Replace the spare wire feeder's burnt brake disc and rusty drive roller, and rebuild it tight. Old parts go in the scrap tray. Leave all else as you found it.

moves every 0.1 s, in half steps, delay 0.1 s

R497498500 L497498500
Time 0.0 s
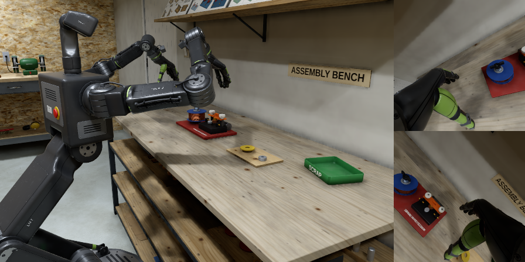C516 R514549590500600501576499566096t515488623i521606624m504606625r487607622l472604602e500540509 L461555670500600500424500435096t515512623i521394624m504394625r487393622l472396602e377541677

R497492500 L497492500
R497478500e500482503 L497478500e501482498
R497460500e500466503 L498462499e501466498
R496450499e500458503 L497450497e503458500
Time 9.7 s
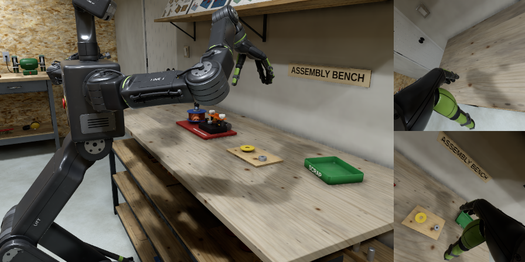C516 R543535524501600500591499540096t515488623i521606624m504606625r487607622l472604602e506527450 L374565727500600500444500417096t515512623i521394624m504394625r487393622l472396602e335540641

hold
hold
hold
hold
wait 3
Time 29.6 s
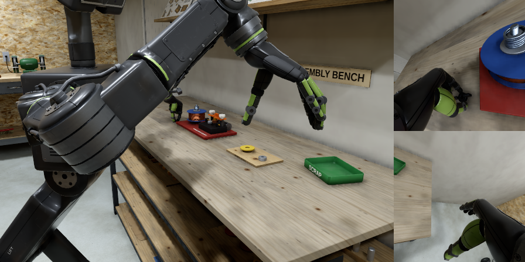C516 R536535392501600500599499487096t515488623i521606624m504606625r487607622l472604602e467527347 L470603678500600500445500416016t515476625i515436626m507455563r490457556l478458551e413548597

L515420486t501512499m500501504r500501503l500501503
L527412475500502500500t500506500i500489500m500501509r500502506l501502506
L544420462500504500500m500500506r500501504l500500503
L556432454500506500500m500500506r500500504l500500503e507486504
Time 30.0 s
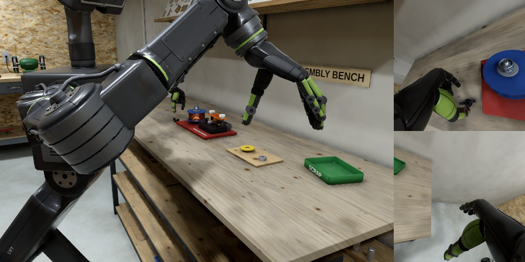C516 R536535391501600500599499487096t515488623i521606624m504606625r487607622l472604602e466527347 L476587673500600500443500418034t515487625i515420626m507457571r490459562l478460557e412543597

L564444447500506500500t500499500i500501500r500500502l500500502
L568452443500506500500r500500502
L568458443500506500500r500500502
L564466447497506500500r500500502l501500501
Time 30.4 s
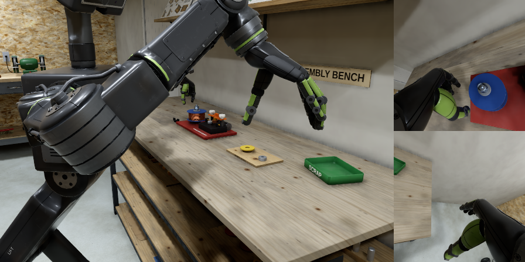C516 R537535392501600500599499487096t515488623i521606624m504606625r487607622l472604602e467527347 L491576662500600501440501420033t515486625i515421626m507457574r490459565l478460559e415540598

L546484463r500501501
L525504477500502500500r500501501l501501501
L509508489
hold
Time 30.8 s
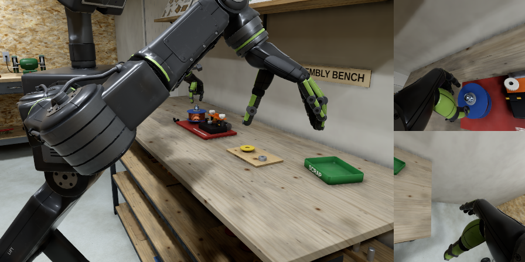C516 R537536392501600500599499487096t515488623i521606624m504606625r487607622l472604602e467527347 L498576656500600500438500422033t515486625i515421626m507456574r490460566l479461560e417539599

hold
hold
L500512497500502500500t500495500i500505500
L500526497
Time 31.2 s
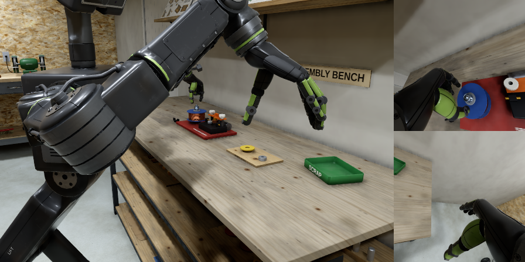C516 R537535392501600500599499487096t515488623i521606624m504606625r487607622l472604602e467527347 L497577656500600500438500422031t515485625i515422626m507456574r490460566l479461560e417539599

L500532497t500495500i500506500
L500528497t500496500i500507500
L500520497t500496500i500507500
L498512499t500496500i500507500
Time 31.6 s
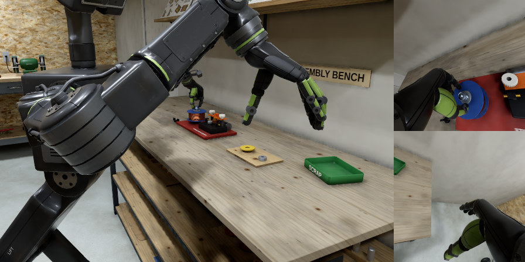C516 R537536392501600500599499487096t515488623i521606624m504606625r487607622l472604602e467527347 L498583656500600500437500422021t515479625i515430626m507457574r490460566l479461560e416540598

Lt500495500i500507500
Lt500495500i501507500
L500498497t500495500i501508500
Lt500495500i500503499
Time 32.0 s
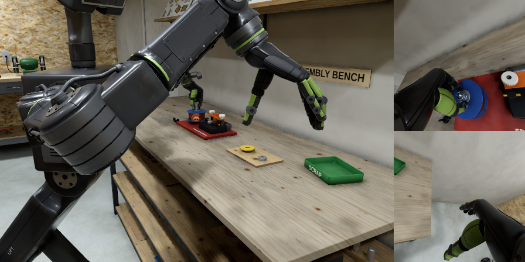C516 R537536392501600500599499487096t515488623i521606624m504606625r487607622l472604602e467527347 L498584657500600500437500422012t515473625i516436627m507456574r490460566l479461560e416540598

Lt500495500
Lt500498499i501508498
Lt500494498i502513497m500500499r500500498l500499499
Lt501490497i503517496m500500497r500500497l500500497
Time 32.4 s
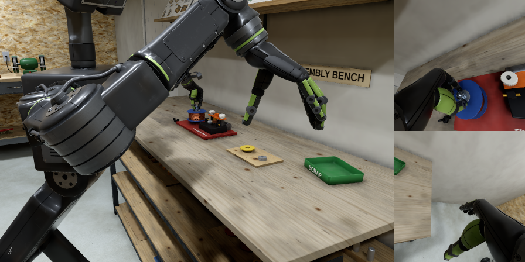C516 R537536392501600500599499487096t515488623i521606624m504606625r487607622l472604602e467527347 L498584656500600500437500422010t515472624i515437626m507456574r490460566l479461560e416540598

Lt501489497i503517495r500500497l501500497
Lm500500497r500500497l501500497
Lm500500497r500500497l501499497
Lt501489497m500500497r500500497
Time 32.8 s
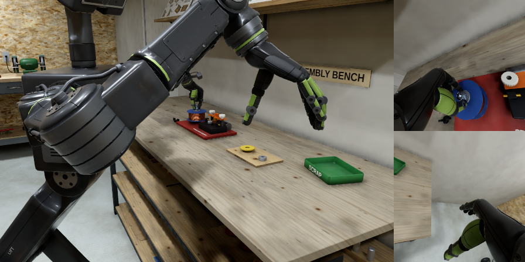C516 R537536392501600500599499487096t515488623i521606624m504606625r487607622l472604602e467527347 L498584657500600500437500422009t515471624i517438627m507456570r490460562l479461556e416540598

L497492497i501516495m500500497r500500497l500500498
L497468497m500500497r500499497l500500498e504506501
L493442496500498500500
L474424496500492500500m500500497r500499498l500499498
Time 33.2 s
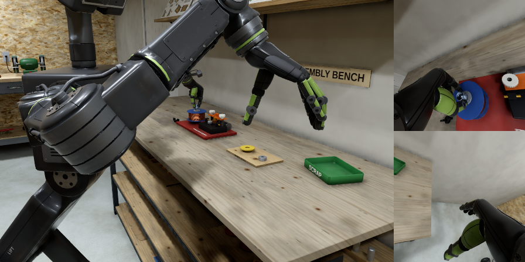C516 R537536392501600500599499487096t515488623i521606624m504606625r487607622l472604602e467527347 L497579657500600500438500422010t515472624i515439626m507456566r490459558l479460553e417540598

L454424497500482500500
L435452499500474500500
L422488498500468500500i502514496m500499498r499499499l500499499
L415512500500466500500
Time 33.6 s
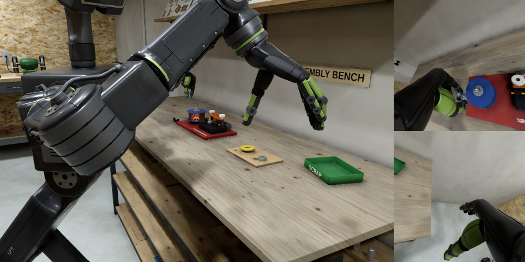C516 R537536391501600500599499487096t515488623i521606624m504606625r487607622l472604602e467527347 L484569656500600500453500412010t515473624i515440626m507456564r490459557l479459551e409539596

Re498500499 L416528499499466502500e444510475
L420546497499468502500r500498499
L429562496500470500500
L444578497500476500500
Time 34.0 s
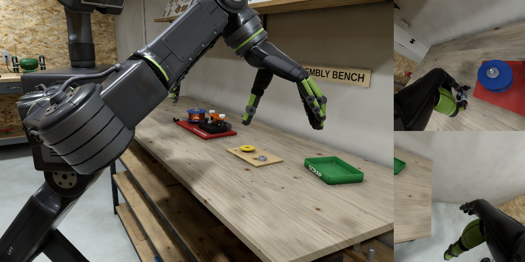C516 R536535392501600500599499487096t515488623i521606624m504606625r487607622l472604602e467527347 L467579656500600500475500403011t515473624i515440627m507455563r490457556l478458551e397541590

L459588499500484500500
L474590499500490500500e488532489
L484584497500494500500
L494566498
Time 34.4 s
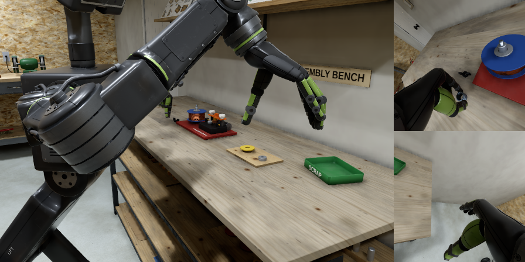C516 R536535392501600500599499487096t515488623i521606624m504606625r487607622l472604602e467527347 L461598656500600500484500401011t515473624i515440627m507455563r490457556l478458551e393547587

L498546496
L501522496
hold
hold
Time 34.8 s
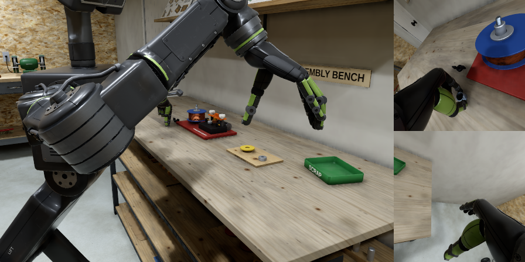C516 R536535392501600500599499487096t515488623i521606624m504606625r487607622l472604602e467527347 L460605656500600500484500401011t515473624i515440627m507455563r490457556l478458551e393549587

L500500500
hold
L501500498
hold
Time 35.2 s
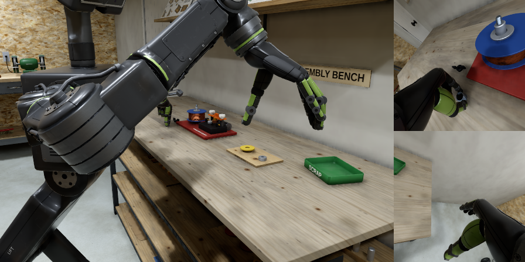C516 R536535391501600500599499487096t515488623i521606624m504606625r487607622l472604602e467527347 L460605656500600500484500401011t515473624i515440627m507455563r490457556l478458551e393549587

hold
L500498497t501490498i501510497
L500496497t500497499i500503499
Lt500501500i500499500
L501492498t500503500i500497500
L504466498t500505500i499495500
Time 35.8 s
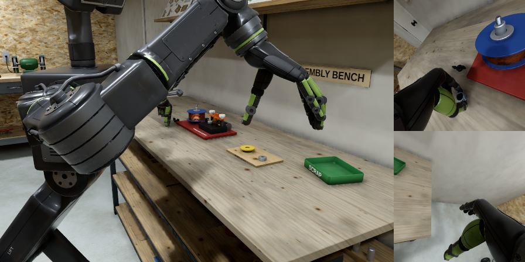C516 R536535392501600500599499487096t515488623i521606624m504606625r487607622l472604602e467527347 L460604656500600500484500401014t515475624i515438627m507455563r490457556l478458551e393548587

L510438498500504500500t500516499i499480498m500501505r500502504l500501504
L532422496500512500500t500525500i500472499m500501504r500501503l500501503
L555418495500522500500t500532499i500467499m499501507r500502506l501502506e528484519
L575430496500530500500i501474498m499500506r500501504l500501503
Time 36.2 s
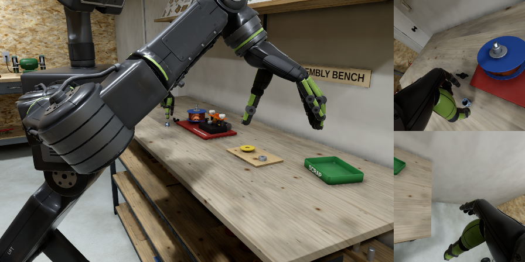C516 R536535391501600500599499487096t515488623i521606624m504606625r487607622l472604602e467527347 L467590656500600500476500403054t515501625i514408626m507456568r490458560l478460555e396544590

L586446496500534500500m500500506r500500504l500500503
L592456495500536500500r500500502l500500502
L590460494500536500500i500499500m500500502r500500502l501501502
L587466494500534500500r500500502l501500501
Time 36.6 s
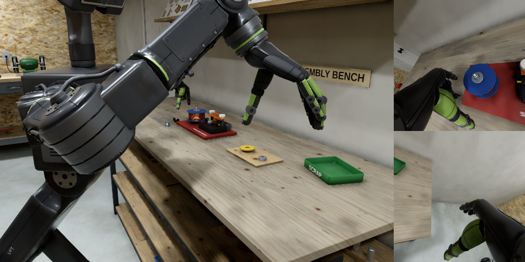C516 R537535392501600500599499487096t515488623i521606624m504606625r487607622l472604602e467527347 L484581655500600500454500411072t515512623i515394623m507456574r490459564l478461558e405542594

L580476493500532500500r500500502l501500501
L555502495501522498500r500501501l500500501
L525526498501510498500r500501501
L506522500
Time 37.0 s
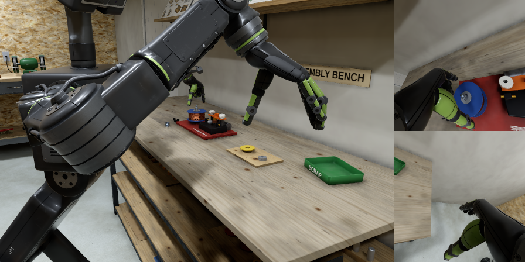C516 R537536392501600500599499487096t515488623i521606624m504606625r487607622l472604602e467527347 L499580655500600499437499422072t515512623i515395624m506456574r490460566l479461560e417540598

L498506499
hold
hold
hold
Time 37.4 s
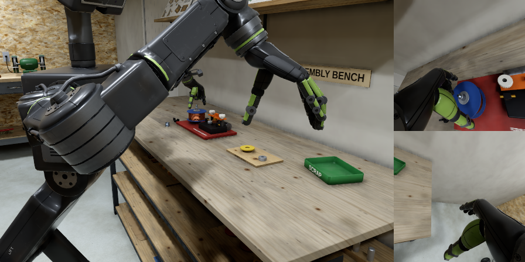C516 R537536392501600500599499487096t515488623i521606624m504606625r487607622l472604602e467527347 L498581655500600500437500422072t515512623i515395624m506456574r490460566l478461560e416541598

Lt500501500i500497499m500500502
Lt501507497i502490495m499495514r500500507l501500502
Lt500515492i504481490m498470536r498488532l500499518
Lt500519486i505480486m498440536r495452547l496476542
Lt500516487i504482487m499429518r497416530l490435536
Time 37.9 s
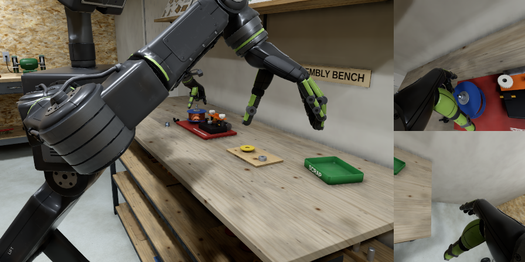C516 R537536392501600500599499487096t515488623i521606624m504606625r487607622l472604602e467527347 L498581655500600500437500422087t515520619i517388621m505449593r490460579l479462566e416541598

Lt498509491i502488489m500442497r499430507l491420505
Lt500504496i501496495m500470492r502463492l495445485
Lr501484492l500476482
Lt501500501i500504502m500500501r500493497l501493493
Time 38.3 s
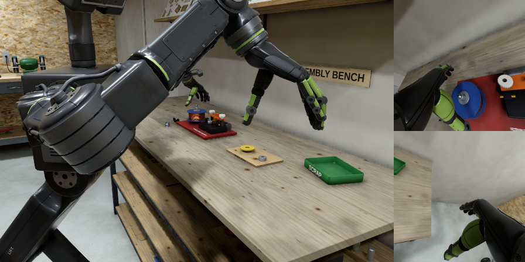C516 R537536392501600500599499487096t515488623i521606624m504606625r487607622l472604602e467527347 L498581655500600500437500422096t514536606i521369607m504371609r487377609l469381591e416541598

L500508497t500492508i500513511m500511510r500509508l502509508e498508499
L500524497t500488510i500512510m500512510l502510510e498512499
L498536499t500488509i500512509m500512509r500512508l501508508
L498536499t500491505m500506504r500505503
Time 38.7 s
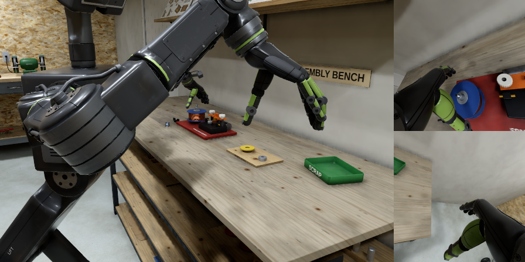C516 R537535392501600500599499487096t515488623i521606624m504606625r487607622l472604602e467527347 L499585654500600500437500422096t515527615i521381617m504381618r487382615l472386595e416542598

L498528499m500503502
L500518497t500503498i500503501
L500508497t500505497i500501500
Lt501500500
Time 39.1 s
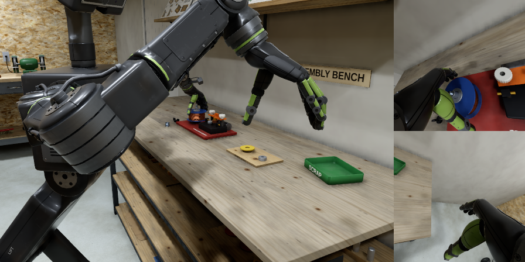C516 R537536392501600500599499487096t515488623i521606624m504606625r487607622l472604602e467527347 L499591655500600499437500422096t515521618i521386620m504385621r487385617l471388597e416542598

L498498499i500501500m500501500
Lt500495502i500503501m500502500
Lt500498501i500499500m500501500
Lt500498501i500499500
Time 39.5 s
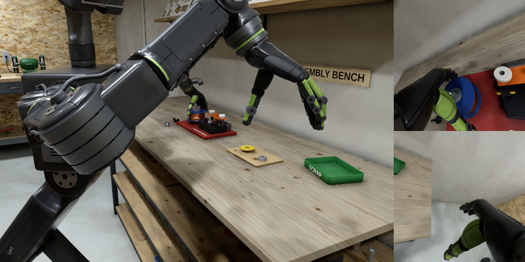C516 R537536392501600500599499487096t515488623i521606624m504606625r487607622l472604602e467527347 L499591655500600500437500422096t515520618i521387620m504387621r487385617l471388597e416542598

Lt500502499i500498499
Lt500495503i500504503m500504503r500504503l500504503
Lt500497502
Li500506504m500504503r500505503l500504503
Lt500495502i500508503m500505502r500506503l501507504
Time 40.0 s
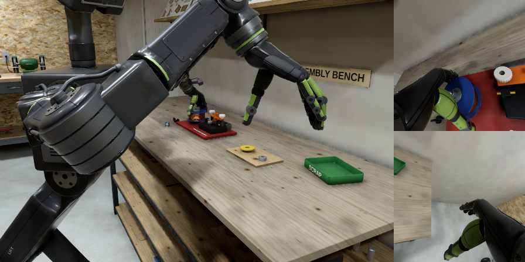C516 R537536392501600500599499487096t515488623i521606624m504606625r487607622l472604602e467527347 L499591655500600500437500422096t515517620i521391623m504390624r487389620l471392600e416542598

Li500507502m500505501r500505502
L497498497502500501500t500496502i500501501m500505501r500505501
Lm500504501r500505500l499500500
L495500496t500497501m500506500r500505500l500499500
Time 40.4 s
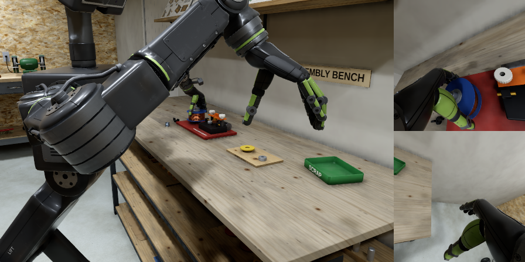C516 R537536392501600500599499487096t515488623i521606624m504606625r487607622l472604602e467527347 L499591655500600500437500422096t515513623i521394624m504396625r488397622l472398603e416542598

Lt500497501m500505500r500505500l500499500
Lt500497501m500499500r500505500l500496498
Lt500491501m500499500r500505500
Lt500492501r500499500
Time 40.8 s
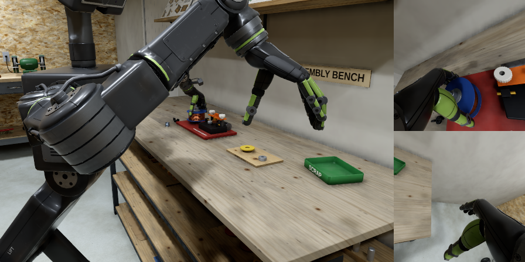C516 R537536392501600500599499487096t515488623i521606624m504606625r487607622l472604602e467527347 L499591655500600500437500422096t516507624i521394624m504398625r487402621l472394601e416542598

Lt499498500i500501500r500500501l501500500
Lt500479503i500513504m500507501r500504501l500503502
Lt501456499i499525505m500513500r500507501
Lt503441492i499533505m500517500r501508501l500503502
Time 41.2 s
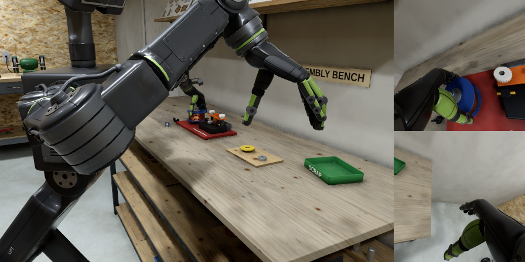C516 R537536391501600500599499487096t515488623i521606624m504606625r487607622l472604602e467527347 L499591655500600500437500422090t516503625i521395625m504400625r487401622l472396602e416542598

Lt502442492i499532504r501509501l500503501
Lt501442490i499533504m500516500l500503501
Lt500443490l500499500
Ll500496498
hold
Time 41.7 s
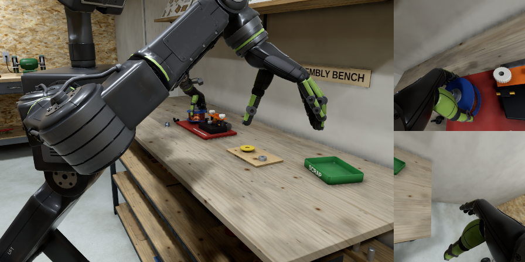C516 R537536392501600500599499487096t515488623i521606624m504606625r487607622l472604602e467527347 L499591654501600500437501422088t518501625i521395624m504401625r487402622l472398603e416542598

hold
hold
Lt499445490i499534504m500517499r502509501
hold
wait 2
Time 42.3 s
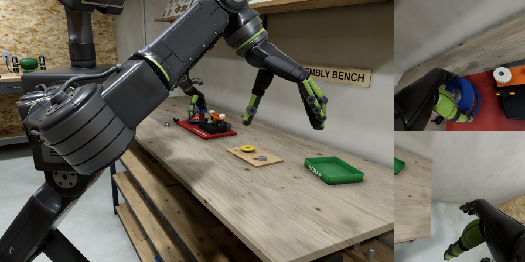C516 R537536392501600500599499487096t515488623i521606624m504606625r487607622l472604602e467527347 L499591654501600500437501422088t517501625i521395624m504401625r487402622l472395602e416542598

hold
hold
hold
hold
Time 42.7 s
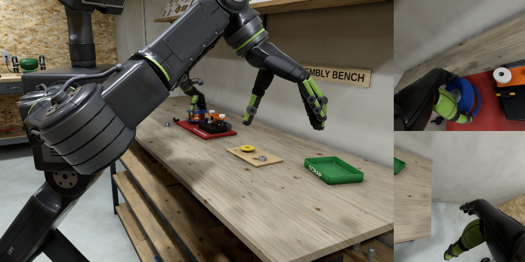C516 R537536392501600500599499487096t515488623i521606624m504606625r487607622l472604602e467527347 L499591654501600500437501422088t516501625i522396625m504401625r487402622l472395602e416542598

hold
hold
hold
hold
L496498499
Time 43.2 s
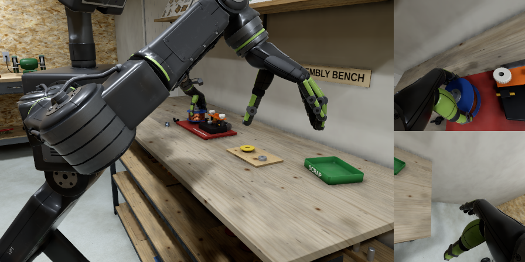C516 R537536392501600500599499487096t515488623i521606624m504606625r487607622l472604602e467527347 L499591654501600501437501422087t516501625i522396625m504401625r487402622l472395602e416542598

L497500500
hold
L497500500
hold
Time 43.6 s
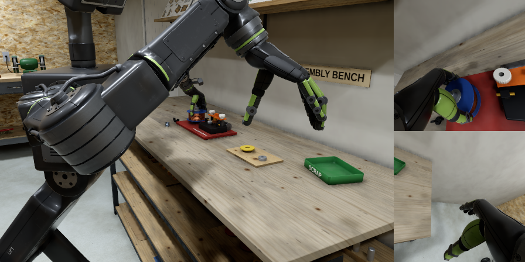C516 R537536392501600500599499487096t515488623i521606624m504606625r487607622l472604602e467527347 L499591655501600500437501422087t516501624i522397625m505401625r487402622l472395602e416542598

hold
L496490499
L496480499t500443491i498531504m500515500r502509500
L497470500
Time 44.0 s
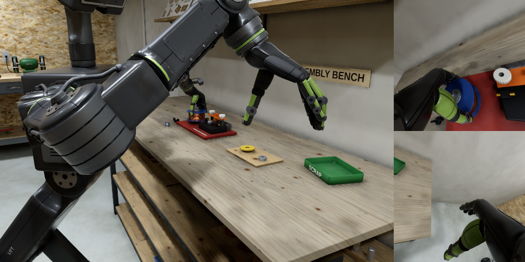C516 R537536392501600500599499487096t515488623i521606624m504606625r487607622l472604602e467527347 L499591655500600500437500422088t516502625i522397625m505401625r487402622l472395602e416542598

L497460497
L497454497
L496454499
L494456500t503441490m499516499r500508501
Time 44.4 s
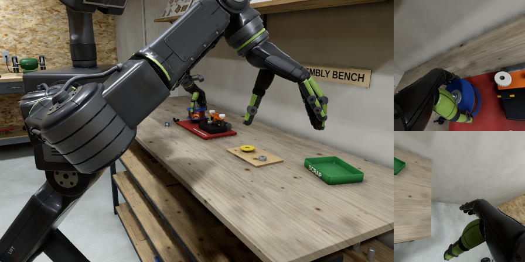C516 R537536392500600500599500487096t515488623i521606624m504606625r487607622l472604602e466527347 L500586654500600499437499422087t516503625i522402626m505400626r487401622l472395602e417541598

L489458501
L497468500t507465476i500534484m500535493r499506500
L502472501t497515507i502509497m500508500r500502499l500502501
L503482500t497519510i502513497m500503501r500503499
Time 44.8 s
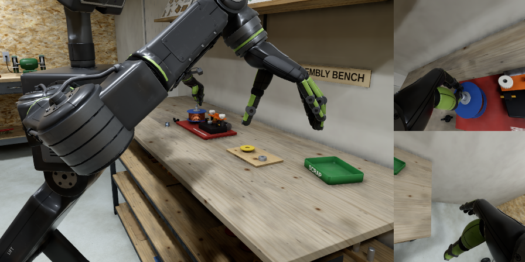C516 R536535392501600500599499488096t515488623i521606624m504606625r487607622l472604602e467527347 L498578655500600500438500422000t518442613i518437627m504434623r488412622l472395602e417540599

Lt497521510i502508499m500501502r500504499
Lt499508504i500508499m500504501r500505500
Lt500501501i500504500m500505500r500505500
Lm500505500r500505500
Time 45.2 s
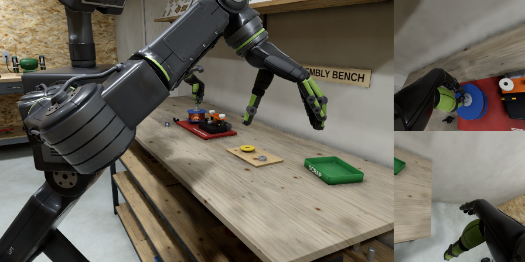C516 R537536392501600500599499487096t515488623i521606624m504606625r487607622l472604602e467527347 L499577655500600500437500422007t515462624i521447625m504434625r488416621l472397603e417540599

Lt500514500i500485500m500496500r500510500l501528506
Lt500526500i500470500m500483500r500499500l500516506
Lt501531501i500460499m500475500r500486500l500498500
Lt500535500i500462499m500470501r500476502l500481494
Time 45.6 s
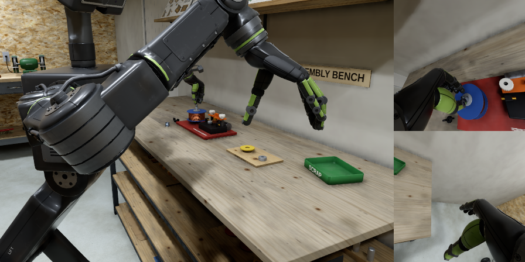C516 R537536392501600500599499487096t515488623i521606624m504606625r487607622l472604602e467527347 L499577655500600500437500422039t515479625i521427627m504424626r488421622l472415609e417540599

Lt500536494i500467493m500463493r500466494l500477489
Lt500533489i500467483m500464485r500462483l499476483
Lt502528483i500475483l497479481
Lt500518486
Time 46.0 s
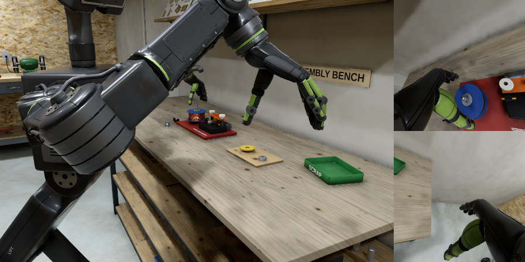C516 R537536392501600500599499487096t515488623i521606624m504606625r487607622l472604602e467527347 L499577655500600500437500422096t515523618i521381617m504380616r488378612l471384593e417540599

Lt499509492m500493494r500495495
Li500498498m500495496
Lt500502498r500499499
L498500499t500498502i500506505m500504504r500505505l502505506
